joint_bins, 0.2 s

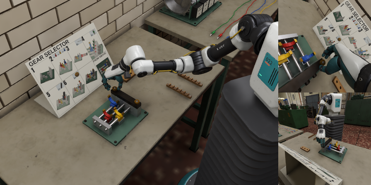R joints 11 31 96 12 -75 32, 488 -450 962, -1 0 -100, 87 -49 -1, 33, tips 15 23 125, 24 70 125, 6 70 125, -10 40 66, -22 39 59. Torso joints 458. Base. Camera 741 514 1954, -26 -65 -72, -93 36 1

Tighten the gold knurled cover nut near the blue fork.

128 129 128 129 128 128 83 128 129 128 128 128 128 128 128 128 128 128 128 128 128 128 128 128 128 128
